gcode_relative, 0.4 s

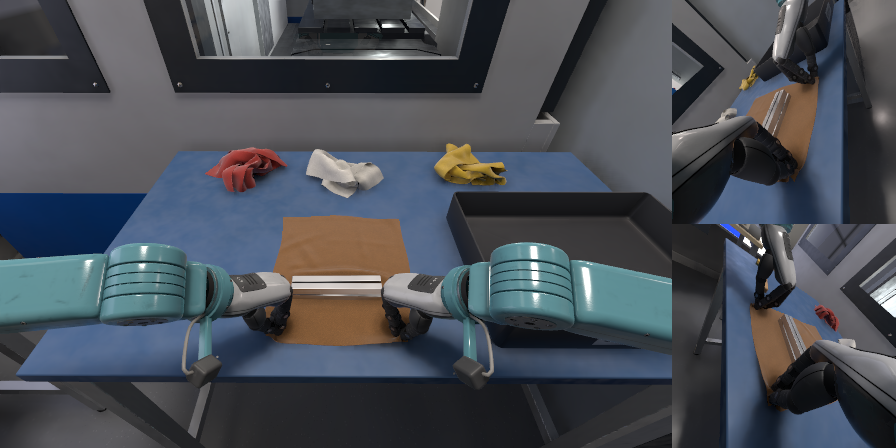R 440 -98 15, 0 0 -100, 71 71 0, 0, tips 16 39 125, 21 49 125, 8 48 125. L 442 95 15, 0 0 -100, -71 71 0, 0, tips 14 -47 123, 22 -50 125, 5 -48 124. Base. Head 0 43. Camera 198 0 456, 73 0 -68, 0 -100 0

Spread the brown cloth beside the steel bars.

T1 G91 G1 X9.2 Y-0.9 Z19.3 A-0.3 B5.4 C0.0 S0.0
T2 G91 G1 X7.5 Y0.2 Z18.1 A0.2 B5.4 C0.0 S0.0
